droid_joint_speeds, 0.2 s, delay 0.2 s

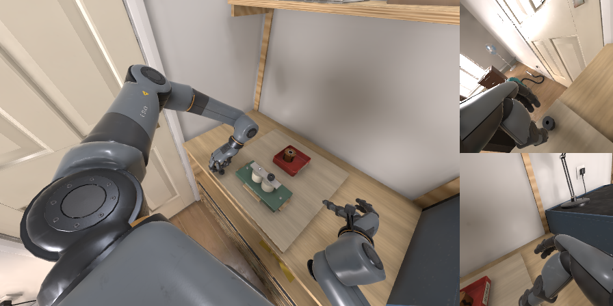R joints -3 40 -46 132 -34 -77 139, 492 -145 169, 70 41 -58, 50 -87 0, 85, tips 17 -4 124, 28 97 125, 6 97 124, -13 40 67. L joints 84 63 -112 82 -76 92 -2, 460 313 85, -1 1 -100, 85 -52 -1, 44, tips 17 -17 123, 26 -77 124, 6 -77 125, -13 -40 66. Torso joints 675. Base. Camera 117 43 639, 57 37 -73, 55 -84 0

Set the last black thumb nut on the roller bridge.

[0.00, 0.00, 0.00, 0.00, 0.00, 0.00, 0.00, 0.12, 0.000, 0.000, 0.000, 0.000, 0.000, 0.000, 0.000, 0.000, 0.000, 0.000, 0.000, 0.000, -0.08, -0.07, 0.00, -0.09, -0.02, -0.06, -0.02, 0.57, 0.000, -0.009, 0.000, 0.000, 0.010, 0.001, 0.000, 0.010, 0.000, 0.000, 0.000, 0.000, 0.000, 0.000, 0.000, 0.00]
